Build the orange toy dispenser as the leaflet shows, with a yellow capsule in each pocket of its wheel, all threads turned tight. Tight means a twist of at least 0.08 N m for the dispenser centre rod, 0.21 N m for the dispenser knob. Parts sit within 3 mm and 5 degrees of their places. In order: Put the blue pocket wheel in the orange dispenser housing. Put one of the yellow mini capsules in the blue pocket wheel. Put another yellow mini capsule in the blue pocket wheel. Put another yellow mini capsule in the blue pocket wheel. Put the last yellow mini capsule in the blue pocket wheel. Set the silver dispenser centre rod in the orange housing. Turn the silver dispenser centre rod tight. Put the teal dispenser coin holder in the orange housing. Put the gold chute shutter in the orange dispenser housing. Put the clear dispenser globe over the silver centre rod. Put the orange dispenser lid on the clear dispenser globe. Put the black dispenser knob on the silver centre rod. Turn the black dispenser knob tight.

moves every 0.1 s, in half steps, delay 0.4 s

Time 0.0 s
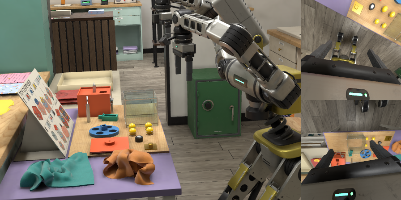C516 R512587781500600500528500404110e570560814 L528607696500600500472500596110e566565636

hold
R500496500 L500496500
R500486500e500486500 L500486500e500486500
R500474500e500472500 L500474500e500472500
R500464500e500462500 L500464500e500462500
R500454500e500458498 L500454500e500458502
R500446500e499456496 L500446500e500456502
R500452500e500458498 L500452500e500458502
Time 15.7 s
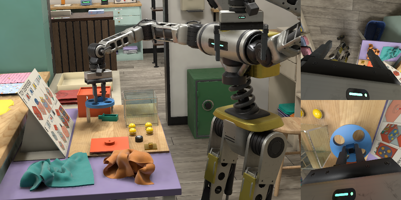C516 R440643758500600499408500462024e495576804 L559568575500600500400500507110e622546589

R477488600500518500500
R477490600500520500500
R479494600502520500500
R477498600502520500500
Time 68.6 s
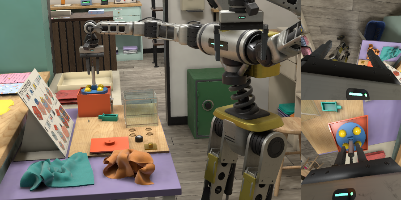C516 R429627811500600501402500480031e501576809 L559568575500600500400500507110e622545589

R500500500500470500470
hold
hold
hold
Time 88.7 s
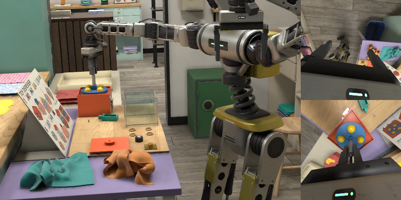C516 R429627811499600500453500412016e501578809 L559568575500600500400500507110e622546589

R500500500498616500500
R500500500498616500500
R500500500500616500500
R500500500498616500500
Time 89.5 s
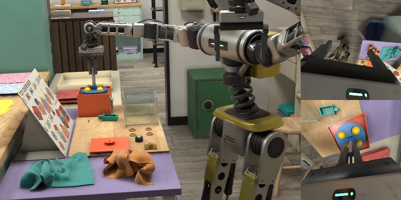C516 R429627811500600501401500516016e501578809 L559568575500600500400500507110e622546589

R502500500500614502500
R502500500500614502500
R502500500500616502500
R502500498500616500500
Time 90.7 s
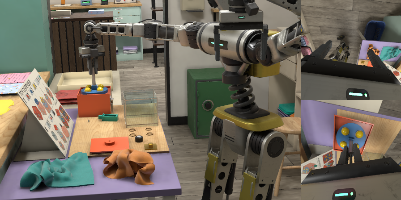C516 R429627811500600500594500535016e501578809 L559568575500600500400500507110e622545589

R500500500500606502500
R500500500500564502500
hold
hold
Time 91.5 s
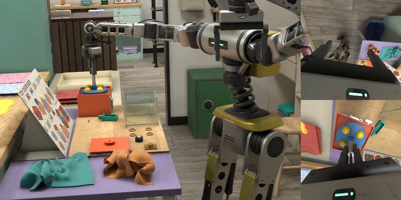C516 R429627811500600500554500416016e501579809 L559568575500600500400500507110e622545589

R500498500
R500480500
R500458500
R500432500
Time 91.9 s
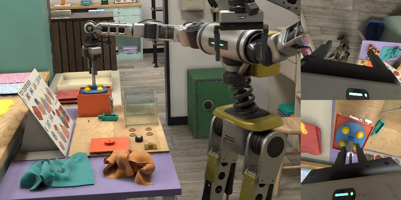C516 R429627811500600500553500415030e501579809 L559568575500600500400500507110e622545589

R500414498502498500500
R504418490504492500500
R512434478504486500500
R523464452510468496500
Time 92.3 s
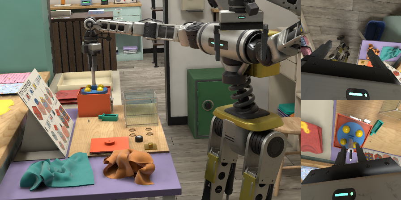C516 R429621811500600500553500415030e500578809 L559568575500600500400500507110e622545589

R535492432514452494500
R537524426516448492500
R537546432514452492540
R531568438512458490540
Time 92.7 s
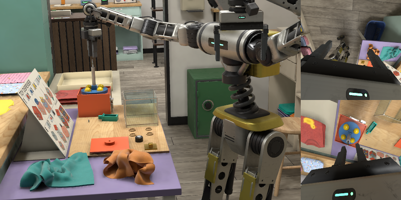C516 R431605807499600503560503420030e498576807 L559568575500600500400500507110e622545589

R527580446510464490540
R527586448508464490540
R527586450508466490535
R523584454506470492500
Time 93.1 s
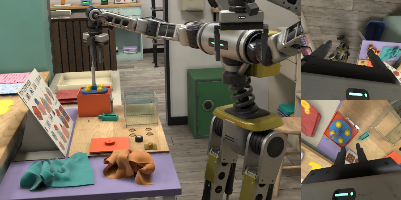C516 R438611792501599515585507448047e501577809 L559568575500600500400500507110e622545589

R518582462506476492500
R512578478504484494500
R506572490
R500570498
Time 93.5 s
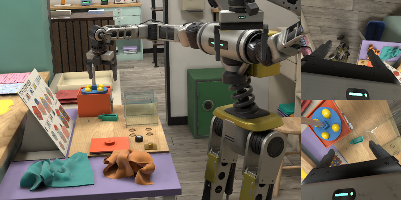C516 R443627782503597522595503470106e502579809 L559568575500600500400500507110e622545589

R500568500
R500560498
R500546500
R500526500
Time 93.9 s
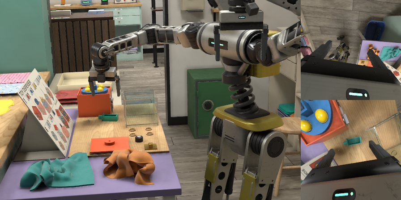C516 R446646777504597526598500482106e499583807 L559568575500600500400500507110e622545589

hold
hold
hold
R500514502500498500500
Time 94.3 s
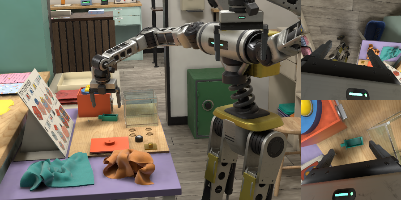C516 R446658777505597525598500482106e498586806 L559568575500600500400500507110e622545589

R502530504
R502546506e494504494
R502552508
R500546506
R502536504
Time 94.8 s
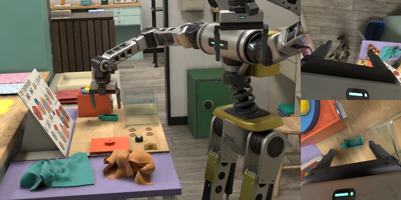C516 R446659777504597525598500483106e498586806 L559568575500600500400500507110e622545589

R500518502
hold
hold
R500500500500500500460
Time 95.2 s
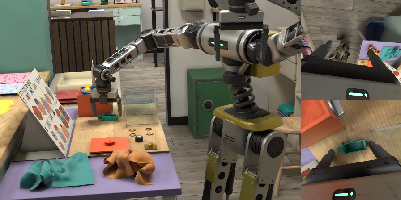C516 R446670778504597525599500483106e497588804 L559568575500600500400500507110e622545589

R500500500500500500460
R500500500500500500460
R500500500500500500490
R500500500500500500490
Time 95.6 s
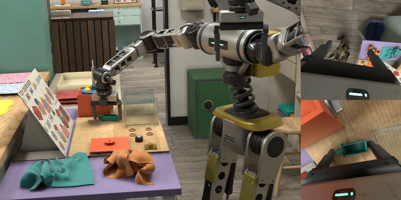C516 R446672778504597525599500483106e497589804 L559568575500600500400500507110e622545589

R500500500500500500490
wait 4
R500480500
R500456500
R500428500
R500408500
R500404498
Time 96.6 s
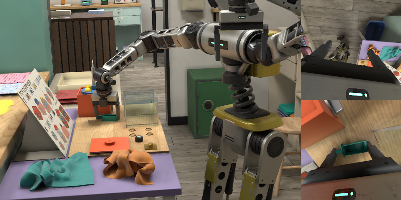C516 R446672778504597525599500483088e497589804 L559568575500600500400500507110e622545589

R500418494
R498458480
R494504466
R493546452
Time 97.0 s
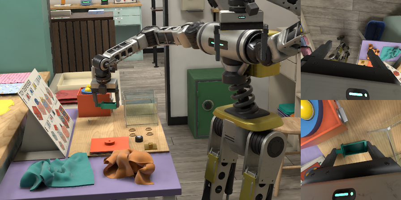C516 R446655778504597525599501483088e499584807 L559568575500600500400500507110e622545589

R493574444
R493586444
R493584450
R496570468
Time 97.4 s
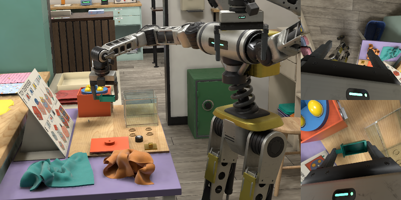C516 R446648774504597525599500483088e498584806 L559568575500600500400500507110e622545589

R498550486
R498526496
hold
hold
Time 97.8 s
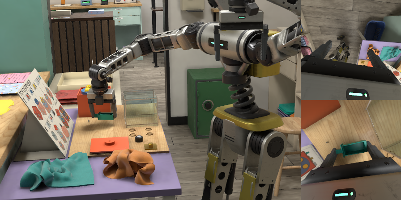C516 R444667761505597526599500483088e491592797 L559568575500600500400500507110e622545589

hold
R500500500500500500514
hold
hold
hold
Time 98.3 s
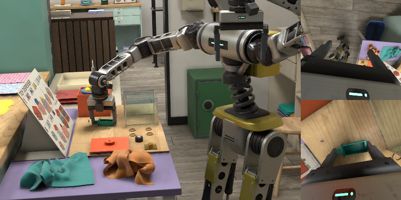C516 R444672760504597525599500483088e490595795 L559568575500600500400500507110e622545589

R500496500
R500480500
R500460500
R500450500498490496500
R498450500496476492500
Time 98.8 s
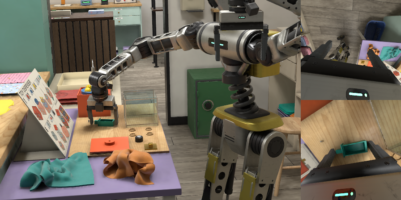C516 R444672760504597525599500483102e490595795 L559568575500600500400500507110e622545589

R496466500494458488500e500482506
R496486500494442484500e496486500
R494496502492432480500
R494498502492430480500
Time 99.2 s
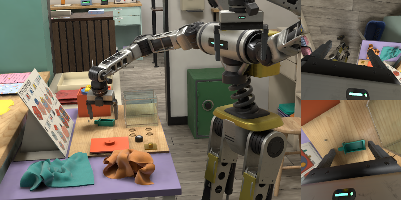C516 R444665760504597525599499486102e490593796 L559568575500600500400500507110e622545589

R494498500490428482500
R494500500490428482500
R494500502490428482500
R494500500488428482500
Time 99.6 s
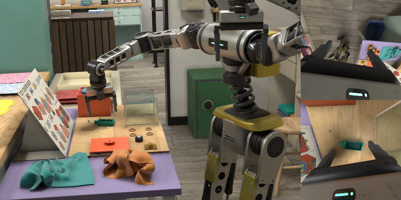C516 R443660760506597523597490520102e490590797 L559568575500600500400500507110e622545589

R494500500488428484500
R496500500488428486460
R496500502488428486460
R494500502486428486460
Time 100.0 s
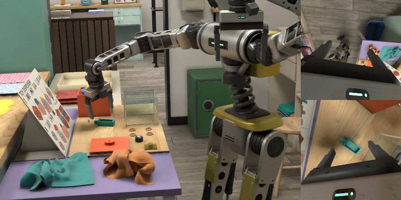C516 R442660761508598519571480568102e490590796 L559568575500600500400500507110e622545589

R494500500486426486470
R494500500486426486500
R494500500486428488500
R494500502486428488500
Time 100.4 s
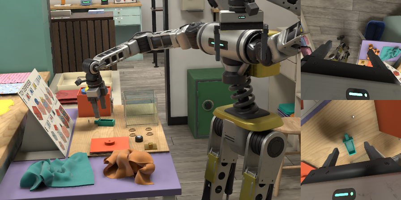C516 R441660761511598516522482596079e490590796 L559568575500600500400500507110e622545589

R494500502486426490500
R494500500484428490500
R496500500484428490500
R494500502484426490500
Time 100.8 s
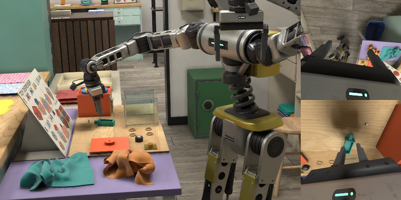C516 R439660761514598512461495592034e489590795 L559568575500600500400500507110e622545589

R494500502482426492500
R494498500482428492500
R494500500482428494500e496494496
R494500500482428494500
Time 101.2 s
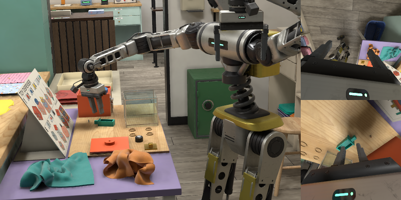C516 R438660761516598509419508558034e488590794 L559568575500600500400500507110e622545589

R494500502482428494500
R494500502482428494500
R496500500480428496500
R496500500480428496500
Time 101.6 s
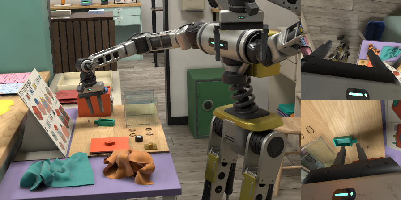C516 R437660761518598505402518512034e488590794 L559568575500600500400500507110e622545589

R494500502480426498500
R494500500480428498500
R494500500480428498500
R494500500480432498500
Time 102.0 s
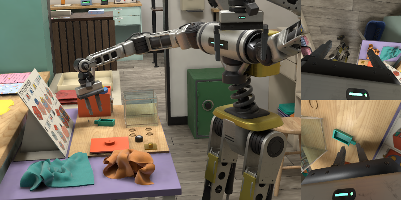C516 R435660761521598501415519451034e487590792 L559568575500600500400500507110e622545589

R496498500484446500500
R498500502488462500500
R498500502494480500500
hold
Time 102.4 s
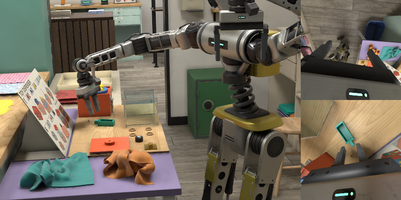C516 R434660762523597498454509412034e486591791 L559568575500600500400500507110e622545589

hold
hold
R502514500
R504528500
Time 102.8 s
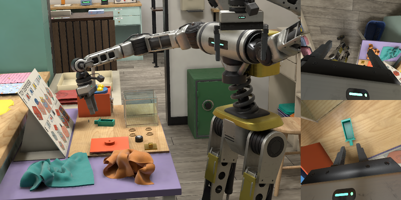C516 R433660762524597496483500401034e486591790 L559568575500600500400500507110e622545589

R506542500
R506548498
R504542498
R504532500
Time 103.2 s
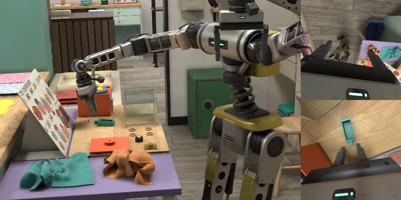C516 R433661762524597496483500401034e486592790 L559568575500600500400500507110e622545589

R502518500
hold
hold
R500498500500502500466
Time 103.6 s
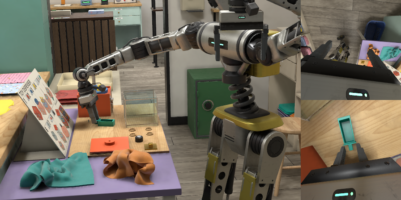C516 R435670762524597496483501401034e486595789 L559568575500600500400500507110e622545589

hold
hold
hold
hold
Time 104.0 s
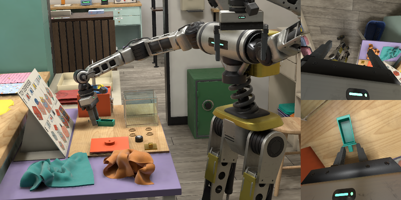C516 R435672762524597496483501402031e486596788 L559568575500600500400500507110e622545589

hold
R502480502500502500500
R504458508502510502500
R512444524506530506500
R522440542510550508500
R529438554510562510500
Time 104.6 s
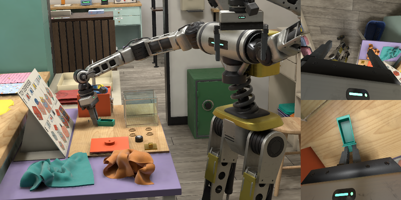C516 R435672762524597496482501402011e486596788 L559568575500600500400500507110e622545589

R531438558510570510500
R531438560508574510500
R531440560506574512500
R531444560504574512500
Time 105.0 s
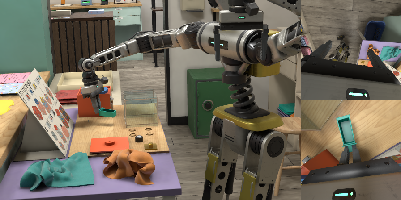C516 R438661767518598496461504408011e491590798 L559568575500600500400500507110e622545589

R531448558502574510500
R531462558500572510500e570464535
R531476560498572510500e570470529
R531486560494574512500e568470523
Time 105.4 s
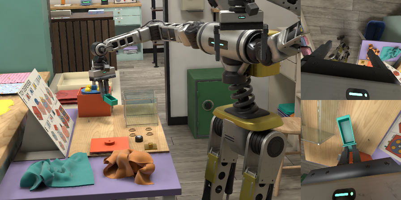C516 R445646782505600495415502447011e505579812 L559568575500600500400500507110e622545589

R531490560494574512500e570468519
R531492560492572510500e566470513
R531496558490572510500e564474509
R531500558488572512500e564480507
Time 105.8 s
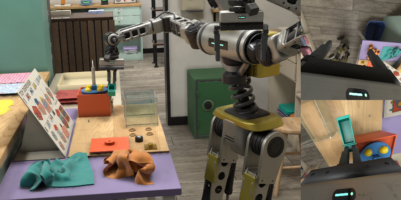C516 R452639795494600495400494500011e521570820 L559568575500600500400500507110e622545589

R531502560486572512500e564486505
R531506560482572512500e558486501
R531510560480570512500e554490499
R529516558480566510500e548496499
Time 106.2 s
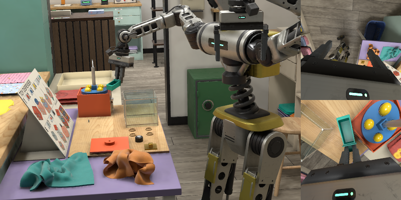C516 R459637808482598495416488554011e535564823 L559568575500600500400500507110e622545589

R527524552482560510500e536502498
R520542536486542506500e518508500
R510560518492522504500e496518504
R502570508498510502500e480520506
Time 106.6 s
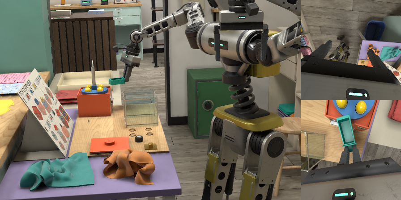C516 R466639821470595494457493590011e549561823 L559568575500600500400500507110e622545589

R500572502e472524506
R502574500
R500572500
R500562500
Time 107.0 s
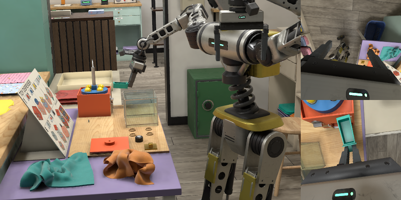C516 R470650827465593494483500599011e553563823 L559568575500600500400500507110e622545589

R500548500
R500526500
hold
hold
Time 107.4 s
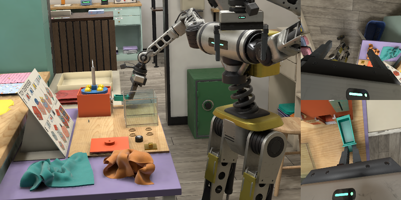C516 R470666828465593494484500599011e546568824 L559568575500600500400500507110e622545589

hold
R500500500
R494502498
R490504498498500498500
R490504498
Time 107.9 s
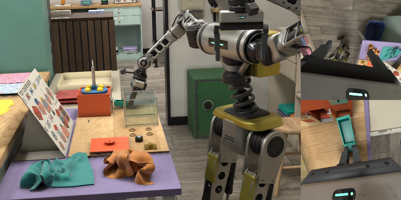C516 R470670828465593495484500599011e542570824 L559568575500600500400500507110e622545589

R490502498500500500500
R492502500
R496502506
R496502504500502498500
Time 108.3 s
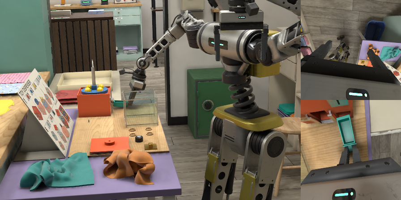C516 R468671827465594494484501599011e541571824 L559568575500600500400500507110e622545589

R494500500500504496500
R492498496502506496500
R494496496502506494500
R494496496500506492500
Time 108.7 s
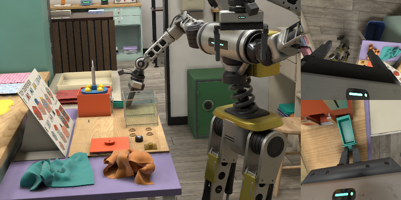C516 R467672828465594494484500599011e539572824 L559568575500600500400500507110e622545589

R494496494500508492500
R494496494502508492500
R494496496500508492500
R494496496500506492500
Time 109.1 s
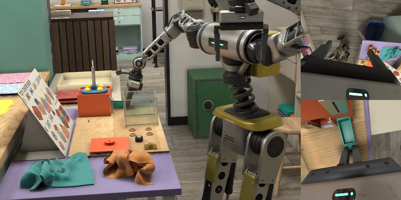C516 R466671827468595496488500599011e537571824 L559568574500600500400500507110e622545589

R492494496500506494500
R490496496500504496500
R490498496
R490500498
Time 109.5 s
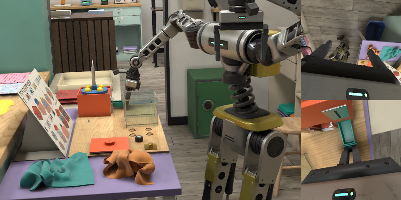C516 R464670826474597498494501600011e534570823 L559568575500600500400500507110e622545589

R490500500
R488500500
R488498498
R490498498
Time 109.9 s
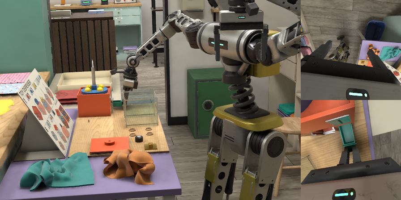C516 R463669825477597499496500600011e531570823 L559568575500600500400500507110e622545589

R490500500
R488500500
R488500500
R490500498
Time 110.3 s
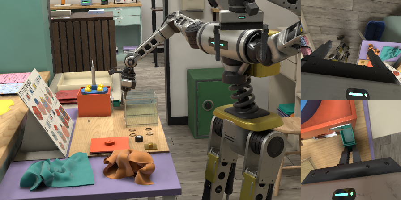C516 R460669825477597499496500600011e530571823 L559568575500600500400500507110e622545589

R490500498
R488500500
R488500500
R490500498
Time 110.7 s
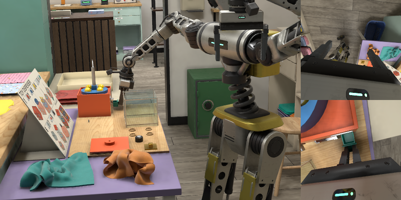C516 R458669825476597499496500600011e528571822 L559568575500600500400500507110e622545589

R490500498
R490500500
R488498500
R488498498
